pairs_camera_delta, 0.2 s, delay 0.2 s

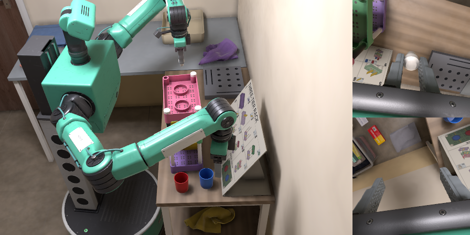R 141 143 1211, 6 74 67, 21 -67 72, 88. L 21 -254 1643, 8 73 68, -5 -67 74, 23. Base. Camera 1269, -7 -74 -67

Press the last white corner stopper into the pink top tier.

R: position x=+0 y=+0 z=+0 | L: position x=-49 y=+30 z=-89 rotation rx=-0.4 ry=-0.1 rz=+0.2 grip=-23 | base forward=+0 left=+0 turn_left=+0.0
